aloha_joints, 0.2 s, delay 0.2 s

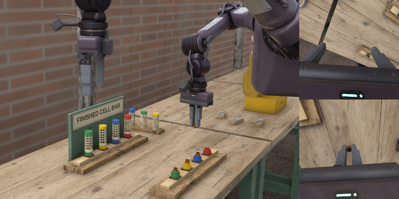R joints 94 71 -117 134 -71 -16 87, 303 -258 84, 0 0 -100, 89 -45 0, 11. L joints 135 35 -134 86 -79 36 130, 538 279 322, 0 0 -100, 0 -100 0, 110. Torso joints 779. Base. Camera 269 1312 549, 12 -96 -24, -99 -13 2
[2.350, 0.618, -2.342, 1.495, -1.370, 0.625, 2.267, 1.00, 1.642, 1.244, -2.051, 2.339, -1.247, -0.272, 1.512, 0.10, 0.779, 0.000, 0.000, 0.000]

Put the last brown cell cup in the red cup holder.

[2.352, 0.619, -2.342, 1.496, -1.371, 0.626, 2.267, 1.00, 1.620, 0.847, -1.993, 2.423, -1.281, -0.270, 1.997, 0.09, 0.779, 0.000, 0.000, 0.000]
